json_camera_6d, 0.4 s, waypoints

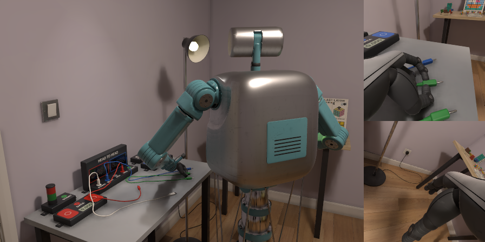R 509 270 1709, 1 97 23, -38 -21 90, 96, tips 15 -12 123, 21 106 124, 4 106 125. L 27 297 1586, 64 70 32, 22 23 -95, 0, tips 17 -35 106, 24 -56 108, 7 -44 64. Base. Camera 657, -1 -97 -23
{"right": {"position": [0.509, 0.270, 1.709], "rotation": [-0.924, 0.102, -0.369, -0.382, -0.210, 0.900], "gripper": 0.096, "thumb": [0.015, -0.012, 0.123], "index": [0.021, 0.106, 0.124], "middle": [0.004, 0.106, 0.125]}, "left": {"position": [0.027, 0.297, 1.586], "rotation": [0.735, -0.678, 0.007, 0.219, 0.228, -0.949], "gripper": 0.000, "thumb": [0.017, -0.035, 0.106], "index": [0.024, -0.056, 0.108], "middle": [0.007, -0.044, 0.064]}, "base": [0.000, 0.000, 0.000]}

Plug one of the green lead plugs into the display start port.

{"right": {"position": [0.509, 0.270, 1.709], "rotation": [-0.924, 0.102, -0.368, -0.382, -0.210, 0.900], "gripper": 0.096, "thumb": [0.015, -0.012, 0.123], "index": [0.021, 0.106, 0.124], "middle": [0.004, 0.106, 0.125]}, "left": {"position": [0.027, 0.299, 1.586], "rotation": [0.735, -0.678, 0.007, 0.219, 0.228, -0.949], "gripper": 0.000, "thumb": [0.018, -0.041, 0.103], "index": [0.021, -0.049, 0.104], "middle": [0.007, -0.045, 0.062]}, "base": [0.000, 0.000, 0.000]}
